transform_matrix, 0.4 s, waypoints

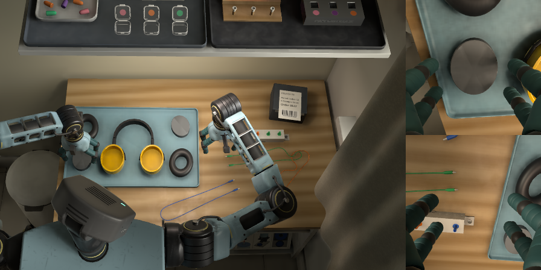R 465 -343 869, -1 0 -100, -8 100 0, 74, tips 19 -45 131, 19 45 131, -19 45 131, -19 -45 131. L 473 102 807, 0 0 -100, -13 -99 0, 74, tips 19 45 131, 19 -45 131, -19 -45 131, -19 45 131. Base. Camera -291 -157 2345, 47 -8 -88, -6 -100 6
right matrix: -0.996 -0.084 -0.013 0.465 -0.084 0.996 0.003 -0.343 0.013 0.004 -1.000 0.869; gripper: 0.074; thumb: 0.019 -0.045 0.131; index: 0.019 0.045 0.131; middle: -0.019 0.045 0.131; ring: -0.019 -0.045 0.131
left matrix: 0.992 -0.129 -0.004 0.473 -0.129 -0.992 -0.004 0.102 -0.003 0.004 -1.000 0.807; gripper: 0.074; thumb: 0.019 0.045 0.131; index: 0.019 -0.045 0.131; middle: -0.019 -0.045 0.131; ring: -0.019 0.045 0.131
base: 0.000 0.000 0.000

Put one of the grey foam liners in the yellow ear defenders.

right matrix: -0.987 -0.164 0.004 0.572 -0.164 0.987 0.001 -0.240 -0.004 0.000 -1.000 0.837; thumb: 0.019 -0.045 0.130; ring: -0.019 -0.045 0.130
left matrix: 0.992 -0.129 0.000 0.472 -0.129 -0.992 -0.005 0.102 0.001 0.005 -1.000 0.804; index: 0.019 -0.045 0.130; middle: -0.019 -0.045 0.130; ring: -0.019 0.045 0.130
